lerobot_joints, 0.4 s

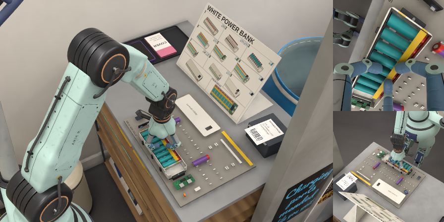R joints -19 25 118 -5 30 22, 390 144 35, 1 0 -100, 100 3 1, 28, tips 0 -21 133, 20 10 131, -19 10 131. Torso joints 275. Base. Camera 40 -531 1062, 32 59 -74, 88 -48 0
{"j1.pos": -19.3, "j2.pos": 24.9, "j3.pos": 117.7, "j4.pos": -5.3, "j5.pos": 29.5, "j6.pos": 22.1, "grip.pos": 19, "thumb_x.pos": 0.0, "thumb_y.pos": -21.2, "thumb_z.pos": 132.9, "index_x.pos": 19.6, "index_y.pos": 10.3, "index_z.pos": 131.5, "middle_x.pos": -19.5, "middle_y.pos": 10.2, "middle_z.pos": 131.4, "t1.pos": 274.9, "forward.pos": 0.0, "left.pos": 0.0, "turn_left.pos": 0.0}

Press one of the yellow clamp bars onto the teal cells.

{"j1.pos": -19.4, "j2.pos": 26.5, "j3.pos": 117.2, "j4.pos": -5.4, "j5.pos": 29.0, "j6.pos": 22.2, "grip.pos": 19, "thumb_x.pos": 0.0, "thumb_y.pos": -21.1, "thumb_z.pos": 132.8, "index_x.pos": 18.2, "index_y.pos": 11.7, "index_z.pos": 134.1, "middle_x.pos": -17.7, "middle_y.pos": 11.7, "middle_z.pos": 134.1, "t1.pos": 274.4, "forward.pos": -0.2, "left.pos": -0.1, "turn_left.pos": 0.0}
